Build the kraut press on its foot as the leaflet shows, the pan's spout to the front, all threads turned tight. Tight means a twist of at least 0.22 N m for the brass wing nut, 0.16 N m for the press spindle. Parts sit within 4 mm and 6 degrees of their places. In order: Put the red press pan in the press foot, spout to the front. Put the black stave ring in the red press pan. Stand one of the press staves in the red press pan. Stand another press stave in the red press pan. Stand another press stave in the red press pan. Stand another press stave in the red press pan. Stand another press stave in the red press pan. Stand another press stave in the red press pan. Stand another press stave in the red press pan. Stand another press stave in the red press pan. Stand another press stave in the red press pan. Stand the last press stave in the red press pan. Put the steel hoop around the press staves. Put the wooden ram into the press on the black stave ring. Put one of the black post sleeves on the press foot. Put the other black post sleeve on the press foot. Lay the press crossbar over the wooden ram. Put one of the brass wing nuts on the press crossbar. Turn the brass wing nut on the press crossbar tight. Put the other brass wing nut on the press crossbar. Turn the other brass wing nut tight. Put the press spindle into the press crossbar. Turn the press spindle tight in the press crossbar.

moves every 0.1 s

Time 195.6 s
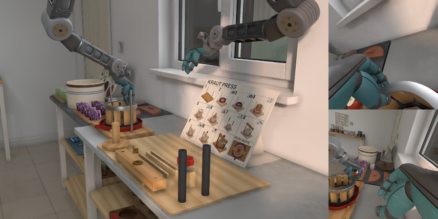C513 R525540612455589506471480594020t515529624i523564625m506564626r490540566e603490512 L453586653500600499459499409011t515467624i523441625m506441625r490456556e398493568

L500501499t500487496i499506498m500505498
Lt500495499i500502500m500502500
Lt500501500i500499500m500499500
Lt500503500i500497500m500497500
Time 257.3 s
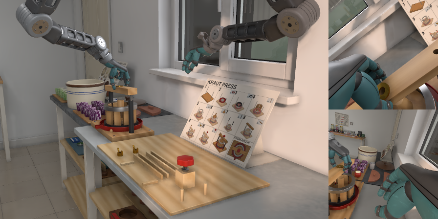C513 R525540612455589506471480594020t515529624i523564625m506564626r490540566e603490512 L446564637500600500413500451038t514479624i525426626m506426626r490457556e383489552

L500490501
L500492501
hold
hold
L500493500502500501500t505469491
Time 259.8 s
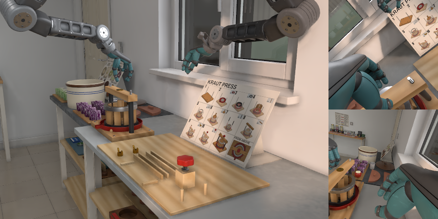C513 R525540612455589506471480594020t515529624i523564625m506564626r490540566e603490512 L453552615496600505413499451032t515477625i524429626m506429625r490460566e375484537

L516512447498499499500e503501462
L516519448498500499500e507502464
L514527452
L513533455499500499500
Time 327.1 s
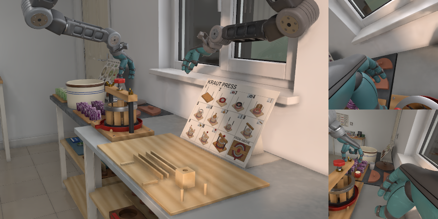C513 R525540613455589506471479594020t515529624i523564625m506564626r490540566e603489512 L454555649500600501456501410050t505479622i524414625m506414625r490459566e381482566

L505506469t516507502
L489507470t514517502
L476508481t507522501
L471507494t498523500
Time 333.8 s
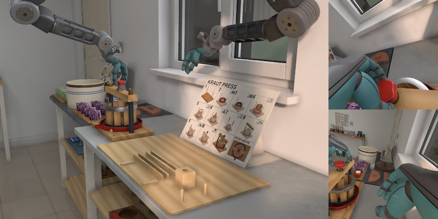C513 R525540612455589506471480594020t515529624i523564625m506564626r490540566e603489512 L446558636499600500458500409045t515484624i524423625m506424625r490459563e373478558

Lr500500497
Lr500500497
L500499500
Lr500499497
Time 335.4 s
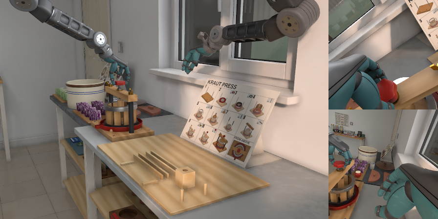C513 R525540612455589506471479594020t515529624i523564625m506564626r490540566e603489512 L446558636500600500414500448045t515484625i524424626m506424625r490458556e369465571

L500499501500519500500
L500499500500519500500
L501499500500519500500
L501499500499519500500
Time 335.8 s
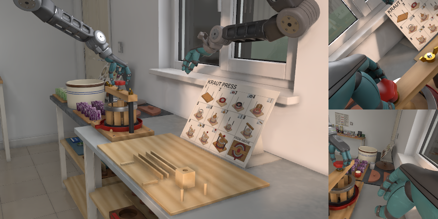C513 R525540612455589506471480594020t515529624i523564625m506564626r490540566e603489512 L446558636500600500404500473045t516484625i524424626m506425625r490458556e371465575

L500499500500519500500
L501499500500519500500t500467491r500499500
L501499499500519500500
L500498499500519500500
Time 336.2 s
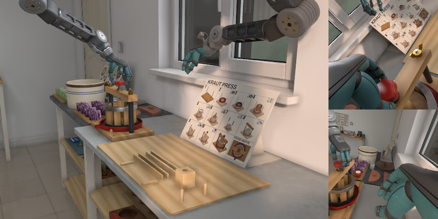C513 R525540612455589506471480594020t515529624i523564625m506564626r490540566e603489512 L446558637500600500400500500045t518484625i523423626m505425625r490457556e375468577

L500499499500515500500t498467491i499517496m500514496
L500499499499510500500
L500498499499507500500t496467491
L500498500500507500500
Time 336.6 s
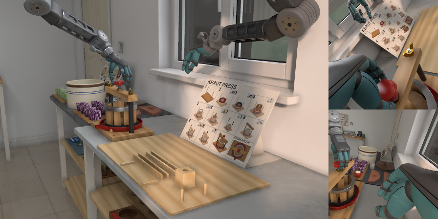C513 R525540612455589506471480594020t515529624i523564625m506564626r490540566e603489512 L446558637500600500401500516045t518484625i523423625m505425625r490457556e378469580

L500499500500507500500
L500500500500499500500
L500500500500497500500t494467491
hold
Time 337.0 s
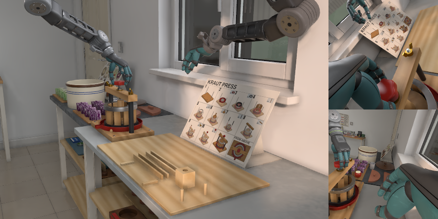C513 R525540612455589506471480594020t515529624i523564625m506564626r490540566e603489512 L446559637500600500401500516045t518484625i523423625m505425625r490457556e378469580

hold
Lt494467491i500517497m501514496
Lt497472493i500515497m501512496
Lt497488498i500506499m501505499
Lt500501500i499499500m500499500
Lt500503500i499497500m499497500
Lt500504500i500496500m499496500
Lt498508500i500490500m500490500r500502504
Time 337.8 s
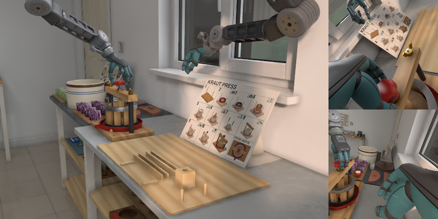C513 R525540612455589506471480594020t515529624i523564625m506564626r490540566e603489512 L446559637500600500401500517051t518488625i523420625m504422626r490457556e378469580

Lt497506500i500494500m501492500r500503506
Lt497503500i500498500r500503507
Lt498499500m501499500r500501506
L500494500
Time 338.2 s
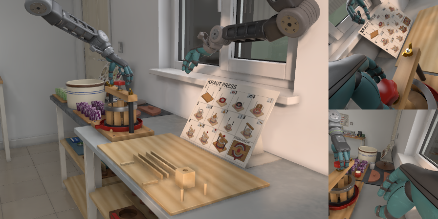C513 R525540612455589506471480594020t515529624i523564625m506564626r490540566e603489512 L446559637500600500402500517063t515493625i523415626m505414626r490460563e378469580

L500486499r500500502
L502479496r500500501
L505476491r500500501
L513482480
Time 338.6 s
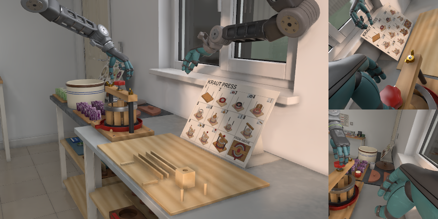C513 R525540612455589506471480594020t515529624i523564625m506564626r490540566e603489512 L447551635500600500402500517062t515492625i523415626m506414626r490460566e374466579

L521491468
L528498458
L529499456
L530499455
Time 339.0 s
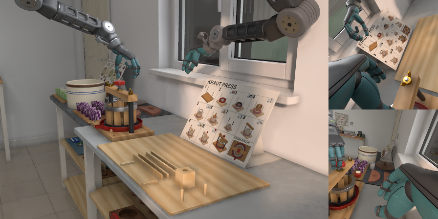C513 R525540612455589506471480594020t515529624i523564625m506564626r490540566e603489512 L458548619500600500402500517062t515492625i523415626m506414626r490460566e371465575

L530499455e499502496
L530498455
L529498456
L529498454
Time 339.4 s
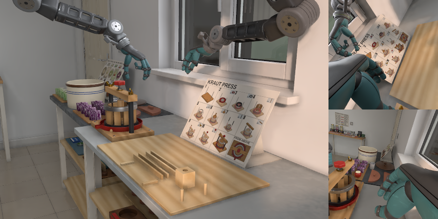C513 R525540612455589506471480594020t515529624i523564625m506564626r490540566e603489512 L470547600500600500402500517062t515492625i523415626m506414626r490460566e371467573

L530498454
L530498456
L528499458
L522499467
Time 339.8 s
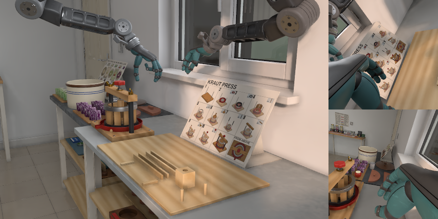C513 R525540612455589506471480594020t515529624i523564625m506564626r490540566e603489512 L483547582500600500402500517062t515492625i523415626m506414626r490460566e375474571

L514499478
L507499489
hold
hold
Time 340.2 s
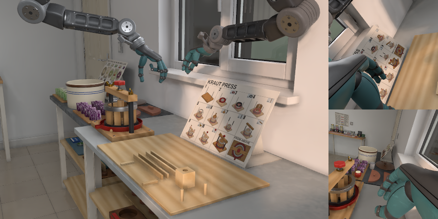C513 R525540612455589506471480594020t515529624i523564625m506564626r490540566e603489512 L487546576500600500402500517062t515492625i523415626m506414626r490460566e378477569

hold
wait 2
L500501501
hold
hold
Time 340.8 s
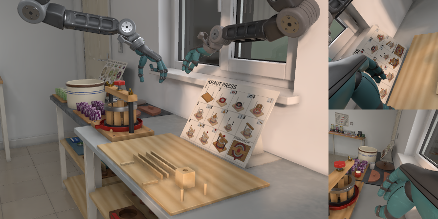C513 R525540612455589506471480594020t515529624i523564625m506564626r490540566e603489512 L487546576500600500402500517062t515492625i523415626m506414626r490460566e378477569

hold
hold
hold
hold
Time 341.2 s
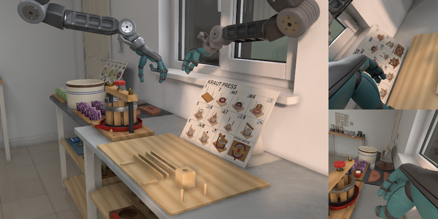C513 R525540612455589506471480594020t515529624i523564625m506564626r490540566e603489512 L487546576500600500402500517062t515492625i523415626m506414626r490460566e378477569

hold
hold
hold
hold
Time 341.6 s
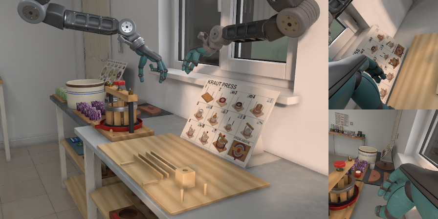C513 R525540612455589506471480594020t515529624i523564625m506564626r490540566e603489512 L487546576500600500402500517062t515492625i523415626m506414626r490460566e378477569

done
